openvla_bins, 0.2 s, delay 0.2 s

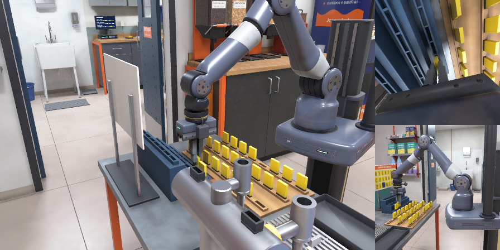R 26 97 881, 1 94 35, 88 -18 45, 7. Base. Camera 1281, -1 -94 -35

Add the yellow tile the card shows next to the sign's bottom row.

128 128 128 128 128 128 0 128 128 128
